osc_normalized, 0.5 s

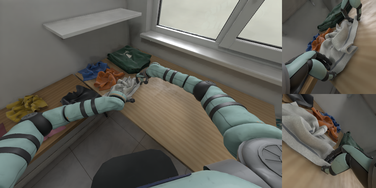R 639 -119 865, 5 4 -100, 77 63 6, 13, tips 13 25 105, 18 49 106, 4 52 105. L 484 52 868, 6 1 -100, -96 -27 -6, 18, tips 13 -25 105, 18 -61 106, 4 -52 105. Base. Head -12 46. Camera 124 -17 1386, 61 -14 -78, -20 -98 2

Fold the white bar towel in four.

[0.000, 0.000, 0.000, 0.000, 0.000, 0.000, 1.00, -0.003, 0.049, 0.000, 0.001, -0.050, -0.004, 0.000, -0.047, 0.000, 0.000, 0.000, 0.000, 0.000, 0.000, 0.000, 1.00, 0.003, -0.048, -0.002, 0.000, -0.011, 0.001, 0.000, 0.044, -0.001, 0.000, 0.000, 0.000, 0.000, 0.000]
